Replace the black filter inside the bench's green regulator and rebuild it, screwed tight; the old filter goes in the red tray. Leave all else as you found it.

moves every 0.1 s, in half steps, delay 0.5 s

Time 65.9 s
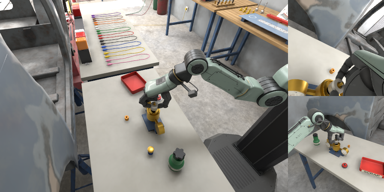C546 R511631361496600501400496503012t523533629i524576631m508553577r486551569e623609361

R463498463
R445498445500498500500
R436498434
R436506434500498500500
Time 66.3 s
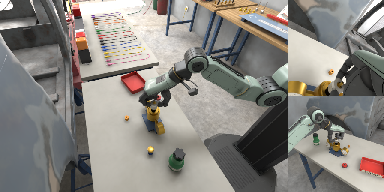C546 R511630361496600501400496503013t523533629i524577631m508554576r486551567e622609361

R443518441500496502500
R454542454
R465564465498498502500
R476582476498498502500
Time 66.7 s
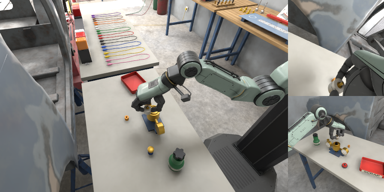C546 R500630350496600501400496502013t523533629i524577631m508554576r486551567e613603357

R484586482500498502500
R491570489500498502500
R495548493
R498534498
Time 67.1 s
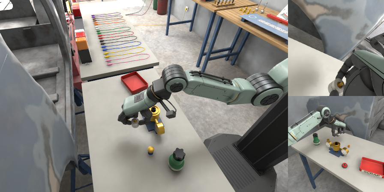C546 R489639339497600500400497500013t523533629i524577631m508554576r486551567e606598352

R500526500
R502514500
hold
hold
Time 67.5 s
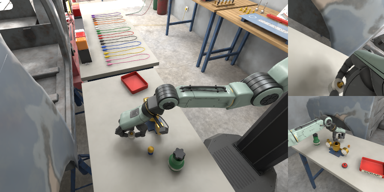C546 R487654336496600500400496499013t523533629i524577631m508554576r486551567e604596351

Rt500511495i502488494r500501500
Rt500504498i501496498r500501500
Rt500499500i500501500r500499500
Rr500499500
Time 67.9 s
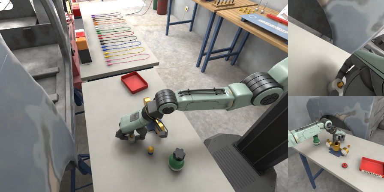C546 R487657336496600500400496499013t523534629i524577631m508554576r486551567e604596351

Rt500498500i500501500
Rt500498500i500501500
Rt500496500i499503500
Rt500494500i499508499m500499504r500499504
Rm500500507r500499506
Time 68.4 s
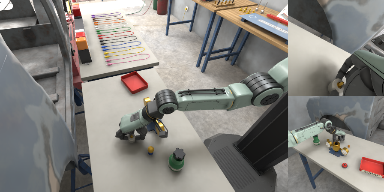C546 R487658336496600500400496499014t522533629i524578631m508554576r486551567e605596351

Rt500498500m500500507r500497508
R498496500i500501500m500500507r500499507
R498480500m500499506r500499506
R500458500t500502500i500498500m500499506
R502442502500498500500t500505500i500495500r500500502
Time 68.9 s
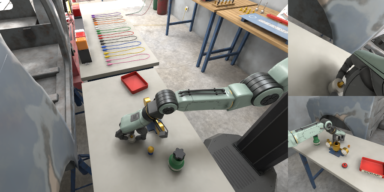C546 R487658336496600500400496499022t522527629i523583631m508553578r487550569e605596351

R504434502500496498500
R509438511500496498500i501495500
R518448522500496498500t500502500i501496500
R536460541500496496500i500497500
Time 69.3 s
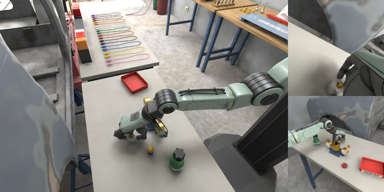C546 R486655336496600500400496499024t522527629i523586630m508553587r487548578e605597351

R551466557500496496500t500502500
R558468566500494496500t500499499i500498499
R562468568500494496500t500504498i501494498m500500497r500500498
R560470566500494496500t500502500i500501500m499500500r500500501
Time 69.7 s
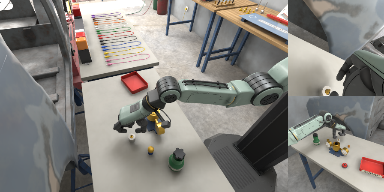C546 R488641338496600500400496496016t522531629i523580630m508552590r487548579e606597353

R555472561t500504499i500497499m500500499r500500499
R540478546498496496500t500500501i500503501m500500501r500500501
R527486531i500502501m500500501
R512494517
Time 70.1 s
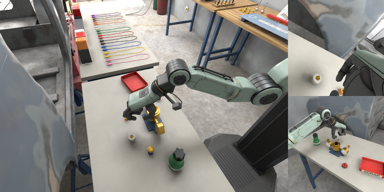C546 R499633350497600500400497493013t522533629i523577630m508552590r487548579e613604359

R504500504
hold
hold
R501514494
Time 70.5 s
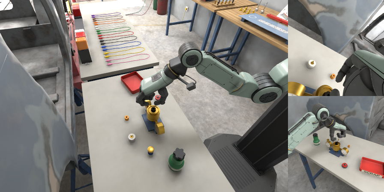C546 R510627362499600499401499489009t522536628i524576630m508552589r487548579e618606364

R501530488
R501538488
R501540490
R501532494
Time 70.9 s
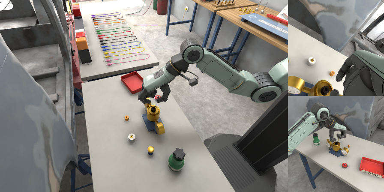C546 R511627363500600499401500489011t522535629i524578631m508552590r487548579e618606364

R500520498
R500510500
hold
hold
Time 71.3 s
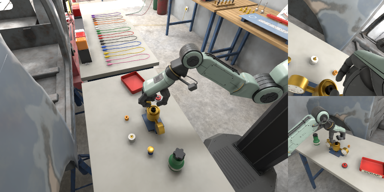C546 R511634361500600499401500489011t522535629i524578631m508552590r487548579e621608363

Rt500502500i500499501
Rt500505500i500496501
hold
Ri500495500
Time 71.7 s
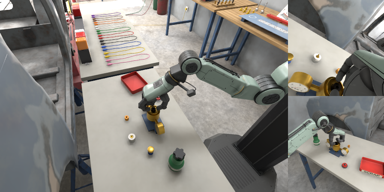C546 R511637360500600499401500489011t522535629i524578630m508552590r487548579e621608363

Rt500497500i501495500
Ri501495500
Rt500500499i500498499
Rt500503498i500498498m500500498r500500498
Rt500505498i500497498m500500497r500501497
